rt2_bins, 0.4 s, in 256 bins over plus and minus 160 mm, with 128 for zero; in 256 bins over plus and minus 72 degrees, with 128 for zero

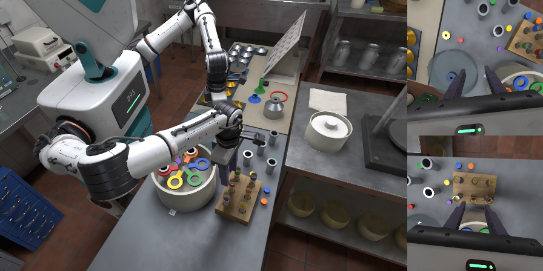R 495 -106 1010, 6 -2 -100, -26 -97 0, 54. L 415 109 1030, 2 0 -100, 35 -94 0, 54. Base. Camera 537 -521 1654, -19 65 -73, 97 23 -4

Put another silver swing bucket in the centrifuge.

0 146 183 126 128 128 138 148 163 188 123 129 127 137 147 128 128 128
